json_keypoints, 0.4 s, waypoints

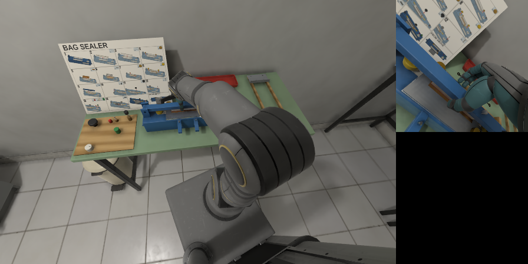R 444 0 892, 1 -1 -100, 95 -32 1, 41, tips 13 12 105, 18 66 106, 3 65 106. Base. Head -25 57. Camera 3 129 1374, 49 -23 -84, -42 -91 0
{"arm": {"points": [442.4, 0.5, 1011.7, 415.2, 9.3, 891.3, 472.6, -9.9, 892.2], "thumb": [12.7, 12.3, 104.6], "index": [17.8, 65.6, 105.7], "middle": [3.3, 65.4, 105.6]}, "base": [0.0, 0.0, 0.000], "head": [-0.436, 0.996]}

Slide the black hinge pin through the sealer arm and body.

{"arm": {"points": [441.8, -0.1, 1041.8, 414.8, 8.6, 921.4, 471.7, -10.4, 922.3], "thumb": [12.7, 13.3, 104.6], "index": [17.5, 65.4, 105.8], "middle": [3.2, 65.6, 105.6]}, "base": [0.1, 0.0, 0.000]}
